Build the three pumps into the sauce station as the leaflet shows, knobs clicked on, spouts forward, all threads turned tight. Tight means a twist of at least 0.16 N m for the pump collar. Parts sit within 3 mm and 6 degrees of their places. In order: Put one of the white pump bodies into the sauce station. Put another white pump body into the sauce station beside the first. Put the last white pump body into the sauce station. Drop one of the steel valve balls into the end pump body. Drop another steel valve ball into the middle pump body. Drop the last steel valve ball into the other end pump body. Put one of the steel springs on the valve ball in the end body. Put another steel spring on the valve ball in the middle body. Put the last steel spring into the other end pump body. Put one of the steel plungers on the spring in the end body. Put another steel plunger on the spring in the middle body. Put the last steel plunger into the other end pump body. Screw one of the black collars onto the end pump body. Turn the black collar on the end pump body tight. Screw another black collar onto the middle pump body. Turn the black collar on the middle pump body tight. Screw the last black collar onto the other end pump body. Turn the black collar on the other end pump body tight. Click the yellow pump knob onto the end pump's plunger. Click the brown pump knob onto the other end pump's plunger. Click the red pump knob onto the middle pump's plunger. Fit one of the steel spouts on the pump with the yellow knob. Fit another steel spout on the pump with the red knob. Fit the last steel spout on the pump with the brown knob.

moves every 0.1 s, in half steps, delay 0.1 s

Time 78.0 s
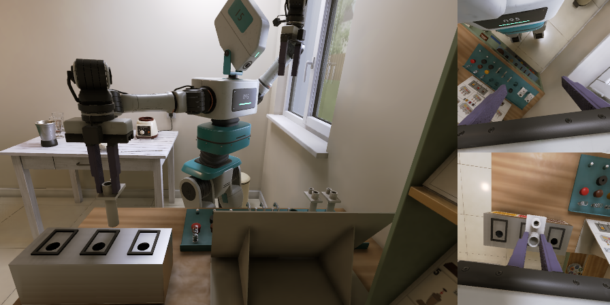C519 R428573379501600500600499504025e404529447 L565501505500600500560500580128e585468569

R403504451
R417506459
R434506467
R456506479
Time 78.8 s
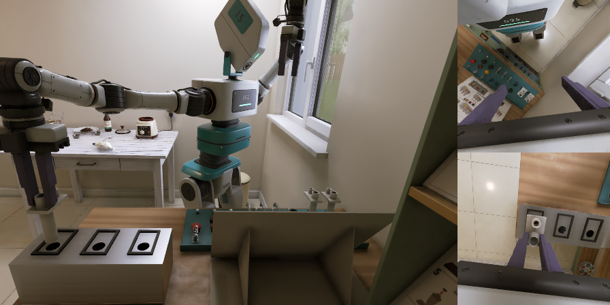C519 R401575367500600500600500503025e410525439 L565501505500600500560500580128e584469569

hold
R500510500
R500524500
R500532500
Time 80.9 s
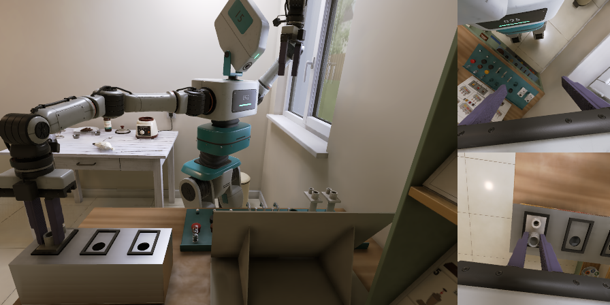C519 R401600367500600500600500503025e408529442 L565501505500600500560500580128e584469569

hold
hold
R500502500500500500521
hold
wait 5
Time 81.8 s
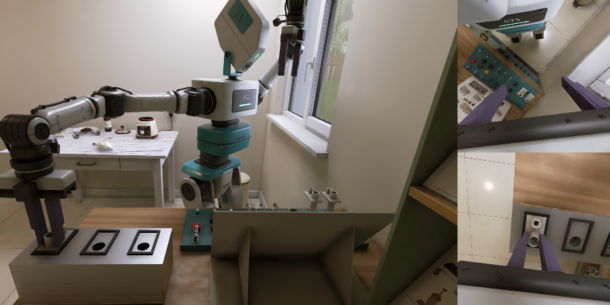C519 R401600367500600500600500503025e408529441 L565501506500600500560500580128e584469569

hold
R500498500
hold
hold
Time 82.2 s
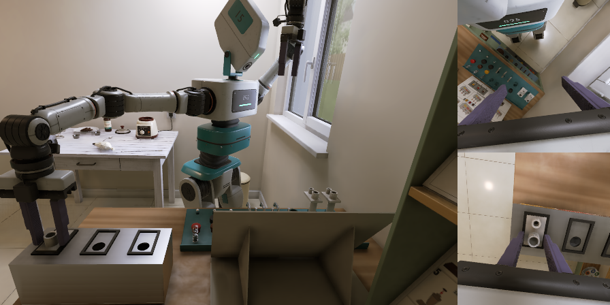C519 R401601367500600500600500503046e408529441 L565501506500600500560500580128e584469569

hold
R500482500
R504464501
R524454510
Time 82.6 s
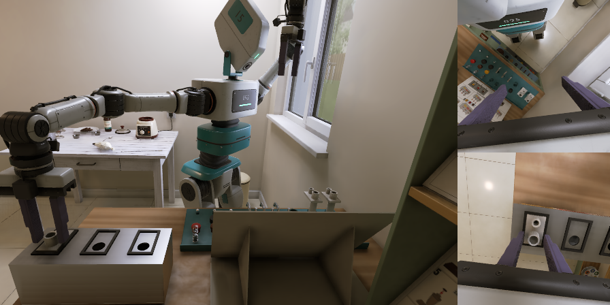C519 R401598367500600500600500503046e408528442 L565501505500600500560500580128e584469569

R550454523
R574472533
R591494539
R601504541e488502516
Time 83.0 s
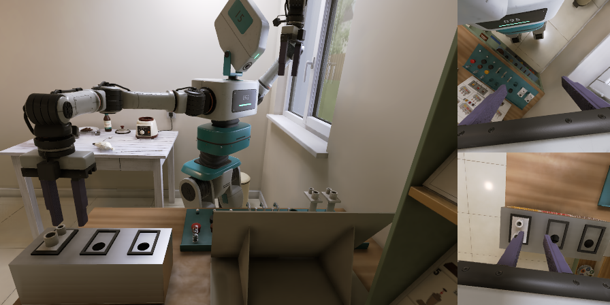C519 R413590372499600499600501503046e405526446 L565501506500600500560500580128e584469569

R601506541e491508512
R601506541
R601506541
R601506541
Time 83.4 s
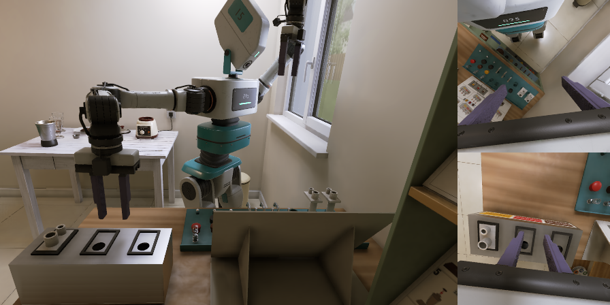C519 R435591381499600499600501503046e403527449 L565501506500600500560500580128e585468569

R601506541
R601506543502498499500
R601506543e522506470
R601506541e525512465
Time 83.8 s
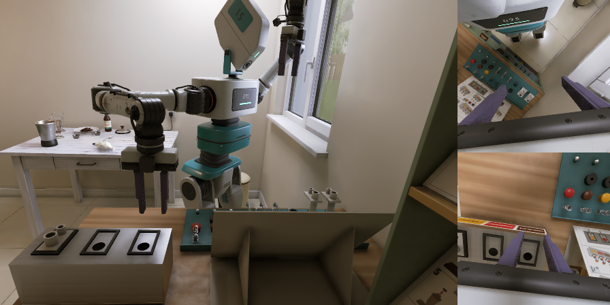C519 R457592390499600499600501504046e405526446 L565501506500600500560500580128e585468569

R599506541
R599504541
R599504541
R599504541
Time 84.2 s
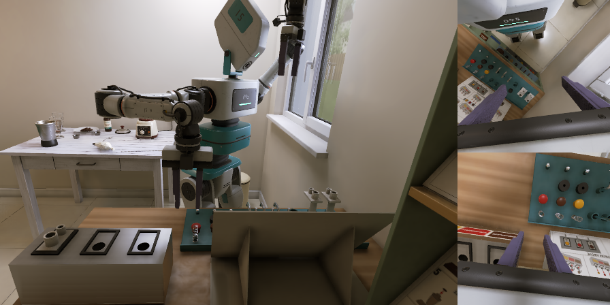C519 R479594399499600500600501504046e412528437 L565501506500600500560500580128e584468569

R601506541
R601506541
R599506541
R597504540
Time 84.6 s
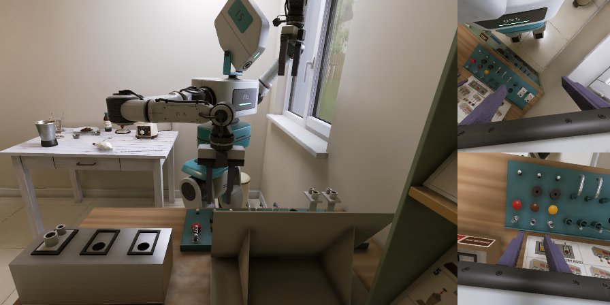C519 R501595408499600500600501504046e426530425 L565501505500600500560500580128e585468569

R599504541
R599504541500498498500
R599506543e598504470
R599506543
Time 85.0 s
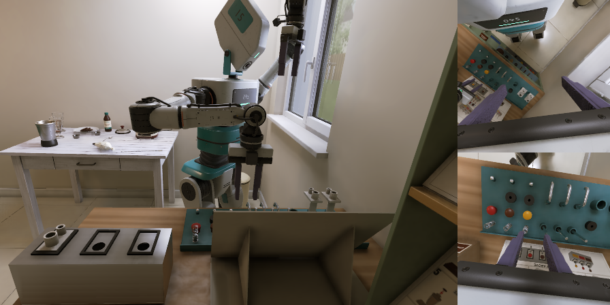C519 R522596417499600500600501505046e445533416 L565501505500600500560500580128e584468569

R599504541
R599504541
R599504541
R599504541
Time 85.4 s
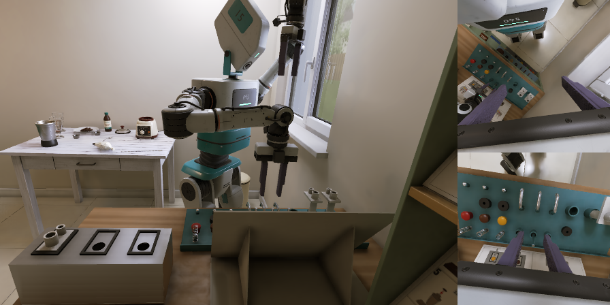C519 R544597426499600500600501505046e468535413 L565501505500600500560500580128e584468569

R599506541
R599506541e598496522
R599506541
R599504541
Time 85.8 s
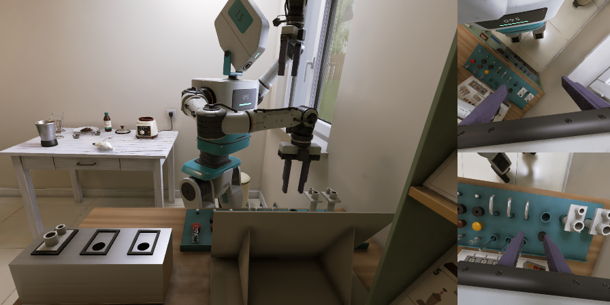C519 R566598435499600500600501505046e491535416 L565501505500600500560500580128e584468569

R595504540
R581502532
R562502524
R542500514
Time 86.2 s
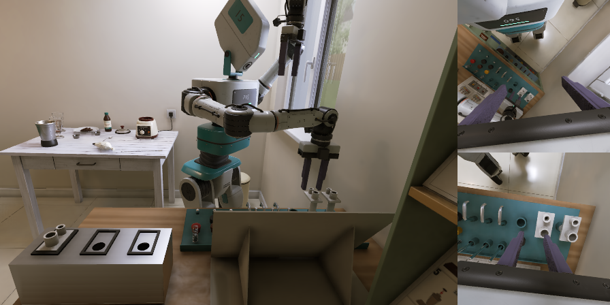C519 R584599443499600500600501505046e511536425 L565501506500600500560500580128e584468569

R524500510
R511500505
hold
hold
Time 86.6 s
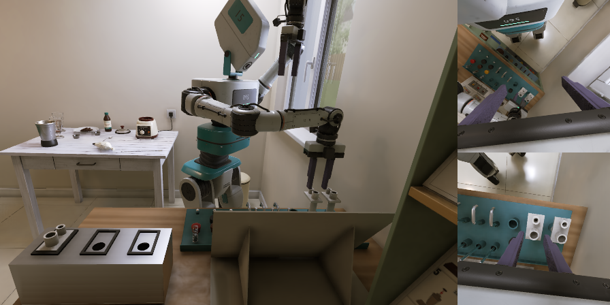C519 R589599445500600500600500505046e516536429 L565501505500600500560500580128e584468569

hold
R500514500500498500500
R500528500
R500536500
R500536498
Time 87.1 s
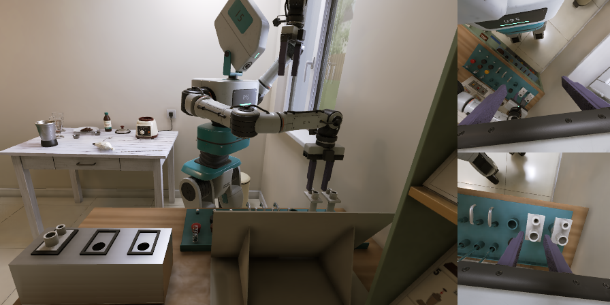C519 R589602445500600500600500506046e516537429 L565501506500600500560500580128e584469569

R500528500
R500518500
R500510500
hold
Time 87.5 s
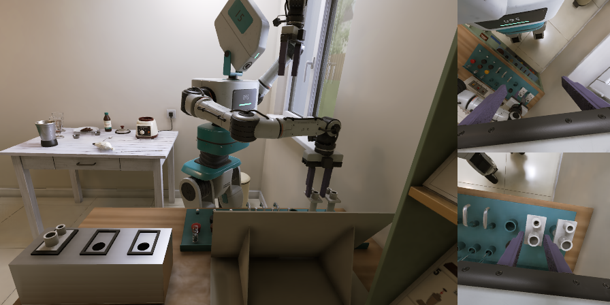C519 R589608445500600500600500506046e516540430 L565501505500600500560500580128e584469569

hold
R500498500500500500460
R500498500500500500460
R500500500500500500460
hold
R500500500500500500460
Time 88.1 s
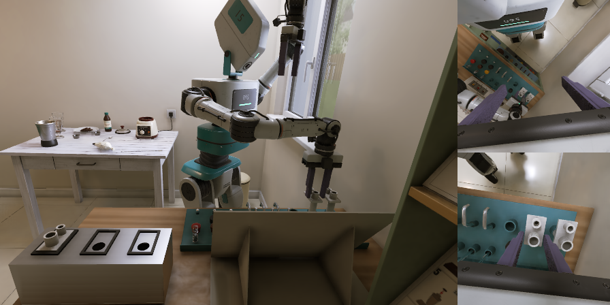C519 R589608445500600500600500506044e516541430 L565501505500600500560500580128e584469569

R500500500500500500475
hold
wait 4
R500482500e499484498
R500462500
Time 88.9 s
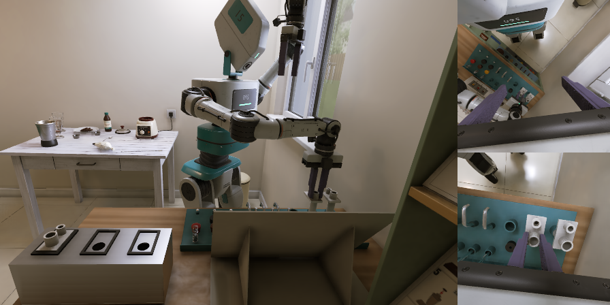C519 R589608445500600500600500506025e516541430 L565501505500600500560500580128e584468569

R496442499
R489430495
R464436481
R436448468
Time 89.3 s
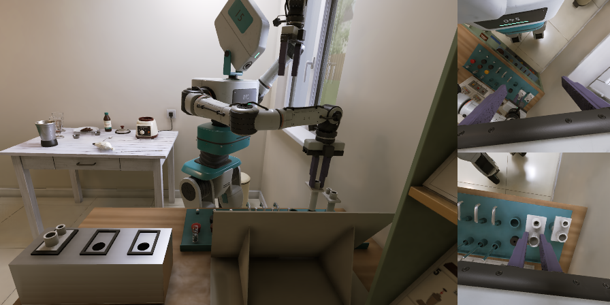C519 R587595444500600500600500506025e515535428 L565501506500600500560500580128e584468569

R417458461
R411460460e418482455
R410462457e414482463
R410462457e413484470
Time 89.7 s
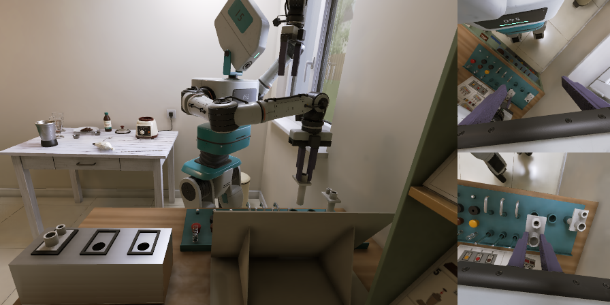C519 R569586436501600500600499506025e499531419 L565501505500600500560500580128e585468569

R410462457
R408464457501502502500
R408466457
R406474454
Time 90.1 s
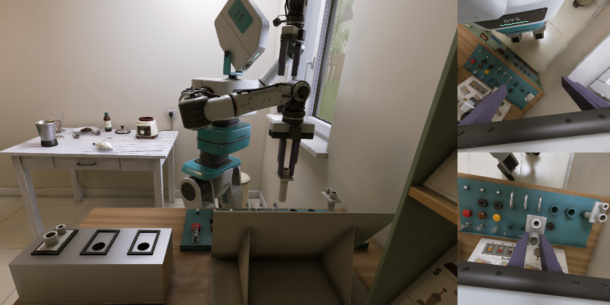C519 R550578426501600500600499505025e480528414 L565501505500600500560500580128e584468569

R404484454
R402492453
R402496455
R404498456
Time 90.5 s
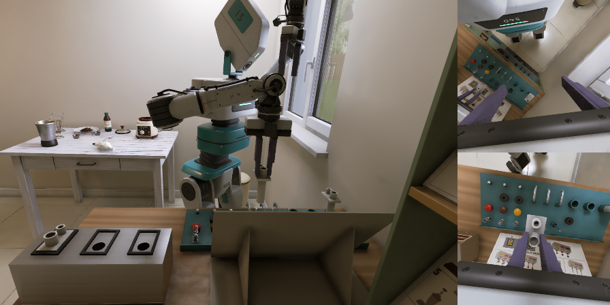C519 R529575416501600500600499505025e459528413 L565501505500600500560500580128e585468569

R404498454
R404498454
R402498453
R402498453
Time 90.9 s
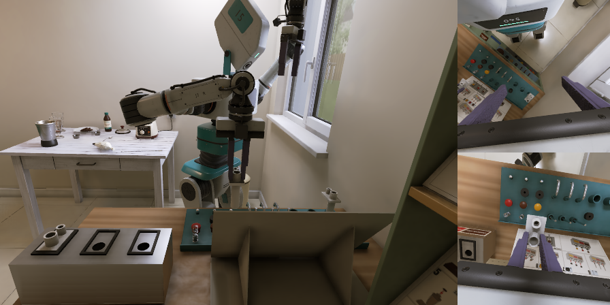C519 R508574406500600501600500505025e439529418 L565501505500600500560500580128e585468569

R404496454
R404496454
R404498454
R404498454
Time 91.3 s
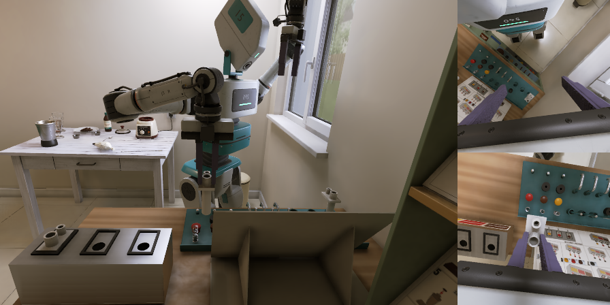C519 R486574396500600501600500505025e424529427 L565501505500600500560500580128e585468569

R404498454e459504533
R404498454498502501500e464506530
R404498454e471506526
R404498454e478502521
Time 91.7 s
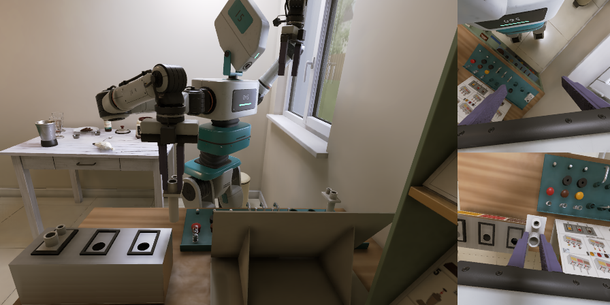C519 R465573386500600500600500504025e414529435 L565501505500600500560500580128e584469569

R402500453e484502517
R404500454
R406502454
R410504457
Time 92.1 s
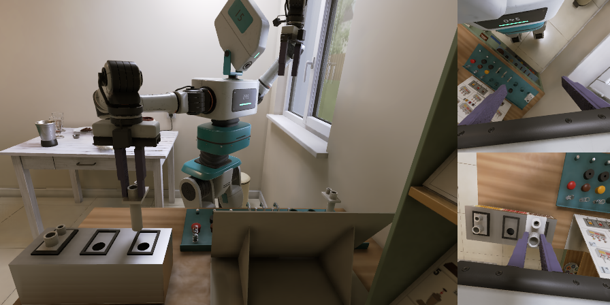C519 R444573376500600500600500504025e411530438 L565501505500600500560500580128e585468569

R425506463
R442506469
R462504478
R478504488
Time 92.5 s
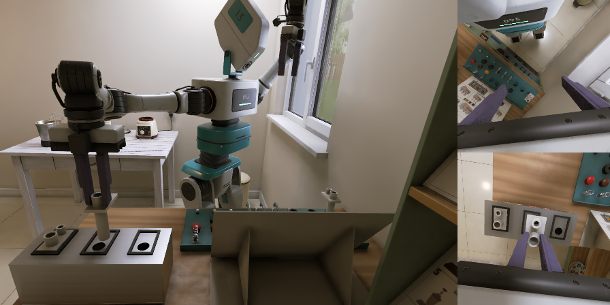C519 R429575369500600500600500504025e411529438 L565501505500600500560500580128e585468569

R491502496
hold
hold
R500510498
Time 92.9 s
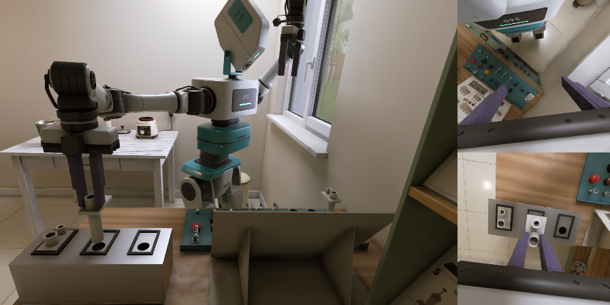C519 R427575368500600500600500504025e411529438 L565501505500600500560500580128e585468569

R500522498
R500532498
R500536500
R500550500
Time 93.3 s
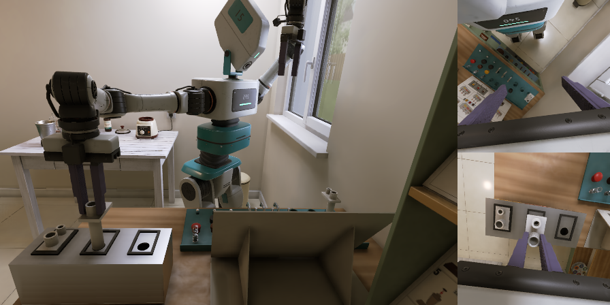C519 R427580367500600500600501504025e410529439 L565501505500600500560500580128e584468569

R500564500
R500564500
R500554500
R500536500e496508501
